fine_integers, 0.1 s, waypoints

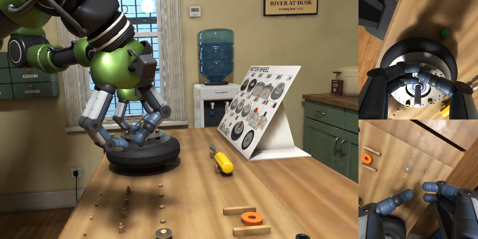R 445 -381 169, 0 0 -100, -85 -52 0, 16, tips 0 -17 130, 12 16 131, -12 16 131. L 423 25 105, -2 0 -100, 89 45 -2, 0, tips 0 7 127, 12 -6 129, -12 -5 129. Base. Camera 486 -800 284, 7 98 -18, 100 -8 -4
44469,-38111,16910,27396,-15339,-35,1578,0,-1723,12964,1151,1559,13063,-1152,1571,13080,42339,2497,10475,-16468,-26620,184,0,0,729,12734,1151,-556,12904,-1152,-543,12900,0,0,0

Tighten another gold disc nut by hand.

44471,-38136,16911,27562,-15170,-51,1587,0,-1670,12991,1152,1549,13070,-1151,1596,13094,42262,2309,10366,-25345,-18664,5,43,0,213,12501,1151,-333,12782,-1152,-350,12781,0,-17,-7
